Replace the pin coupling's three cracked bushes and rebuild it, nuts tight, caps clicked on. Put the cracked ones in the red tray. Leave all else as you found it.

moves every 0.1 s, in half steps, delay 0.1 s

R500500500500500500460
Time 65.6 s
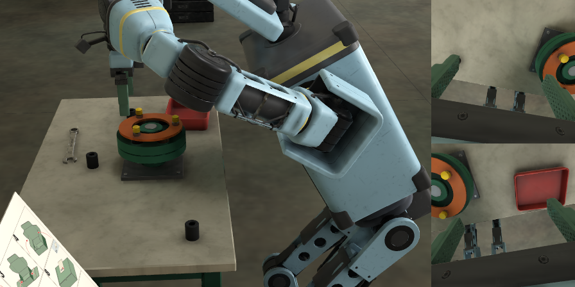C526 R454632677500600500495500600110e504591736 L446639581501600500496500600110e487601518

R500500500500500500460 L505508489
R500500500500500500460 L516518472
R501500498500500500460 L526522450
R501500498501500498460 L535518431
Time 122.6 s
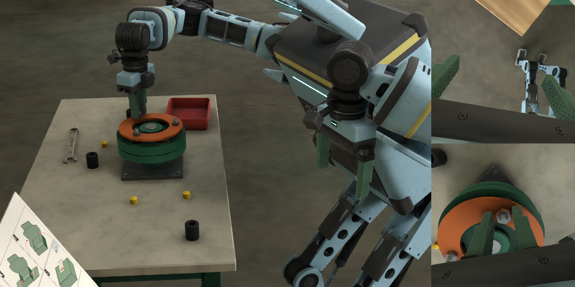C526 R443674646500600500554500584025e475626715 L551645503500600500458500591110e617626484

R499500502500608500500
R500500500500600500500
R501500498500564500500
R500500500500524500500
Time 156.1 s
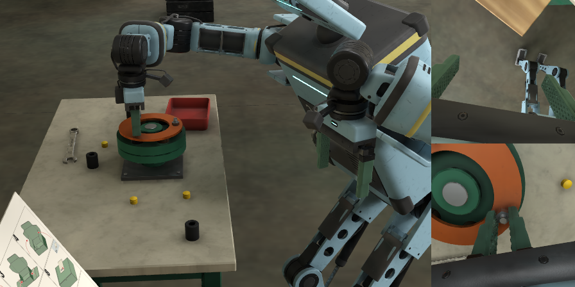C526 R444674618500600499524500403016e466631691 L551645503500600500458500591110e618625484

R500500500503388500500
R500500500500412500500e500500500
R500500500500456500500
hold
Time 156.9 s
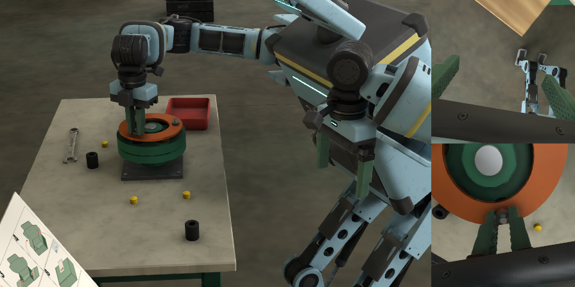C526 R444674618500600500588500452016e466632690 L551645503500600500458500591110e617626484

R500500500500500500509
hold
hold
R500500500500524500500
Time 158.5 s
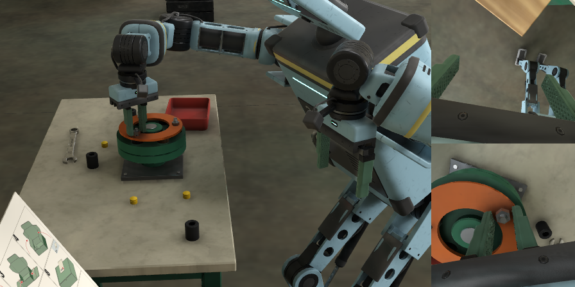C526 R444674618499600500413499451025e466630691 L551645503500600500458500591110e617626484

R500500500500610500500
R500502500500610500500e500494503
R500498500499608502500
R500500500499608502500
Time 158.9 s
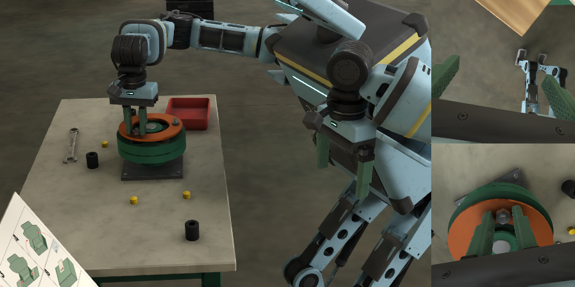C526 R444674618500600500404500530025e467629691 L551645503500600500458500591110e617626484

R500498500500608500500e500494500
R500500500500608500500
R500500500499608502500e502490501
R500502500499608502500 Le496504499
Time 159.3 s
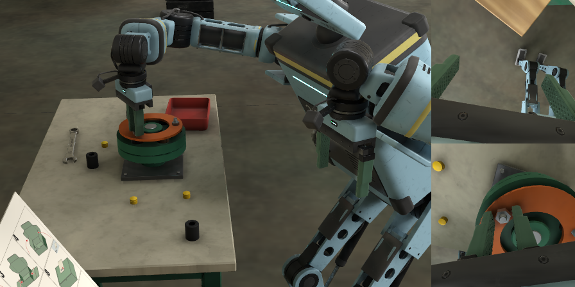C526 R444674618500600500455500589025e467627691 L551645503500600500458500591110e617625484

R500500500499610502500e501490498
R500502500498610499500
R500496500497608500500
R502502501500608500500e502494501
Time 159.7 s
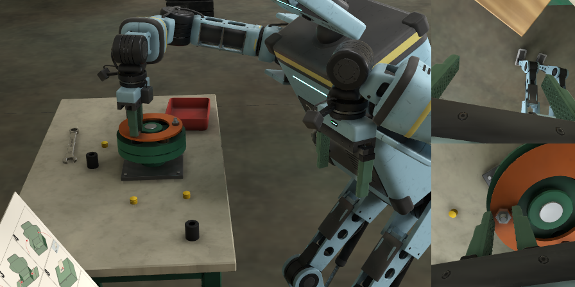C526 R444674618500600500533500594025e467626691 L551645503500600500458500591110e617626484

R500500500500608500500
R498498499500584500500
R500500500500542500500
hold
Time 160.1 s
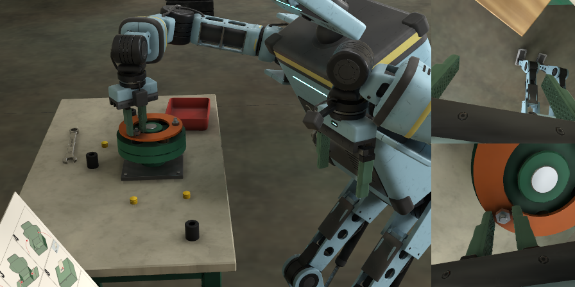C526 R444674618500600500585500553025e467625691 L551645503500600500458500591110e617626484

hold
hold
R500500500500500500483
hold
hold
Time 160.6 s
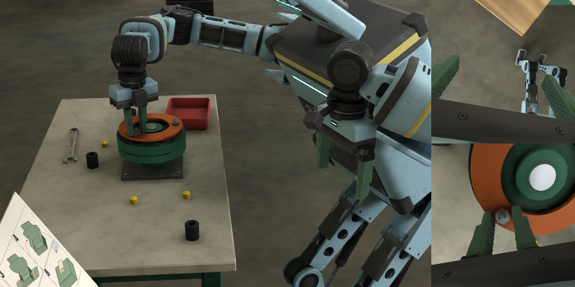C526 R444674618500600500586500552018e467625691 L551645503500600500458500591110e617626484

hold
R500500500500476500500e502494501
R500500500500434500500
R500500500500402500500
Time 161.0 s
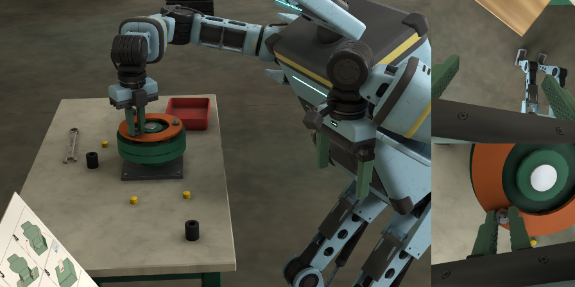C526 R444674618500600500582500557016e467624691 L551645503500600500458500591110e617626484

R500500500500394500500e499508502
R500500500501392498500
R500500500501392498500
R500500500501392498500e500504500
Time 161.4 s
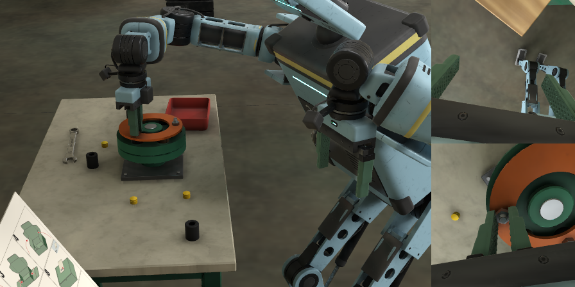C526 R444674618500600500521500598016e467626691 L551645503500600500458500591110e617626484

R500500500501392498500
R500500500501392498500
R500500500501394498500e497506498
R500500500501394498500
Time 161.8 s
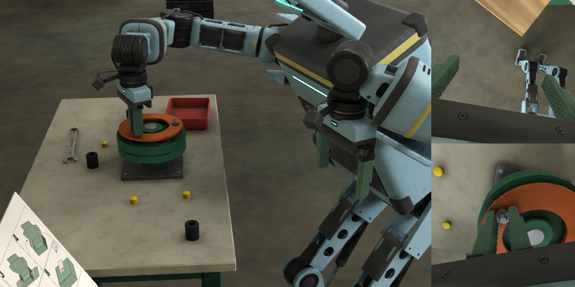C526 R444674618500600499444500583016e467628691 L551645503500600500458500591110e617626484

R500500500501392498500e498500499
R500500500503392500500
R500500500503392500500
R500500500501392498500
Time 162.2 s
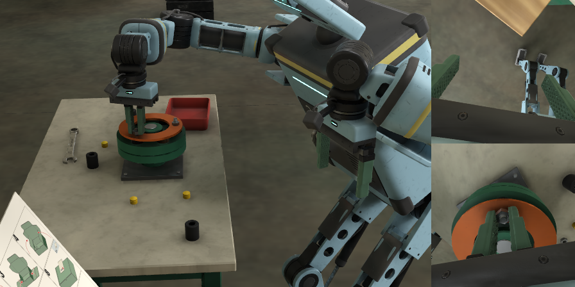C526 R444674618500600500402500518016e467628691 L551645503500600500458500591110e617626484

R500500500500392500500e500502503
R500500500500392500500
R500500500501392498500
R500500500501392498500e500502500
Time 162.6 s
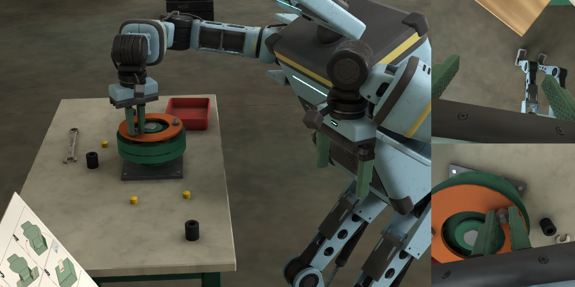C526 R444673618500600500419499442016e466630691 L551645503500600500458500591110e617626484

R500500500501392498500
R500500500501392498500
R500500500501392498500
R500498500502416501500e500498497
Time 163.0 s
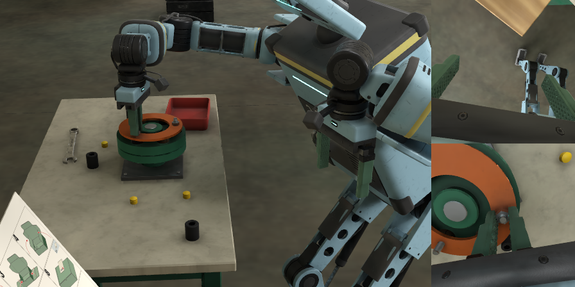C526 R444673618500600499485499401016e466631691 L551645503500600500458500591110e617626484

R500494500502458501500
hold
R500496500
hold
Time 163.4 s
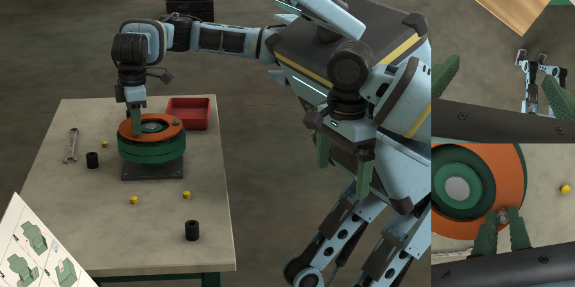C526 R444673618499600500523500403016e466630690 L551645503500600500458500591110e617626484

hold
hold
R502480501
R498462496500506500500
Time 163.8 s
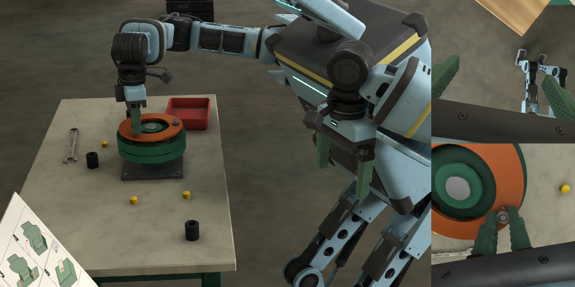C526 R444672618499600500523500403016e466630690 L551645503500600500458500591110e617626484

R488460476500536500500
R475474452500570500500
R464502434500592500500e497490426
R458532428499600502500e500500421
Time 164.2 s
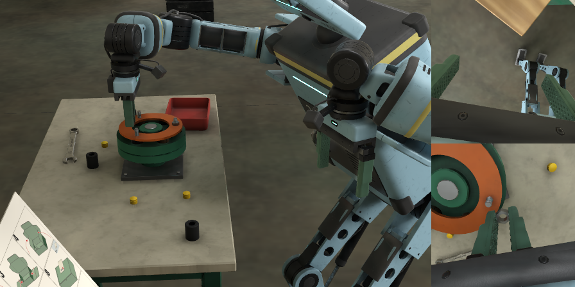C526 R440665611500600500488500401016e466627684 L551645503500600500458500591110e617626484

R462554430499604502500e502516422
R464564437499606502500e504526426
R468574445499606502500e507530436
R474582454500606503500
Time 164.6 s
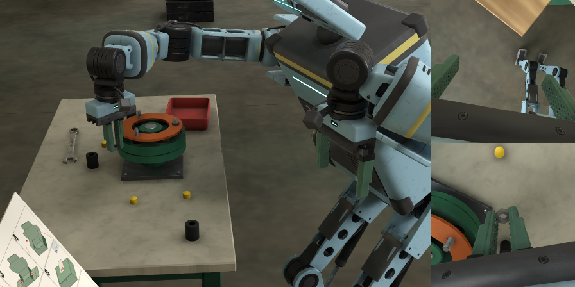C526 R432677597500600500422500438016e467629667 L551645503500600500458500591110e617626484

R480588466500604503500
R486590475499598502500
R492580487499576502500
R496568495499548502500
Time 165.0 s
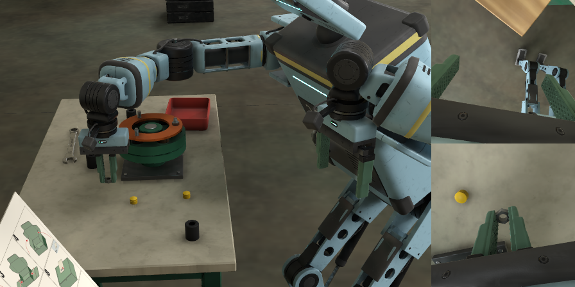C526 R428695590500600500400500506016e468638656 L551645502500600500458500591110e617626484

R500550500500524500500e502520501
R499534502
R500516500
hold
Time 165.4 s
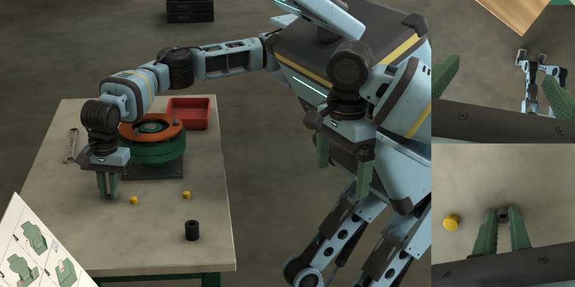C526 R428704590500600500403500522016e469644655 L551645503500600500458500591110e617626484

hold
hold
R500502500500500500514
hold
hold
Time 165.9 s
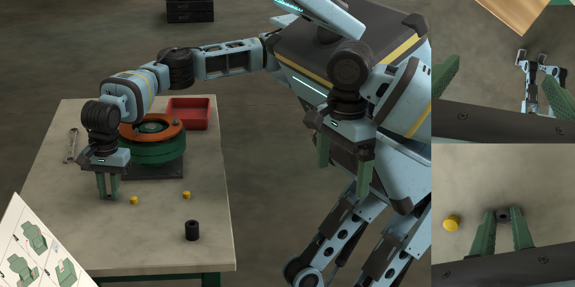C526 R428705590500600500403500522027e469644655 L551645503500600500458500591110e617626484

hold
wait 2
R500476500
R502448501500506500503
R504424505499536502500
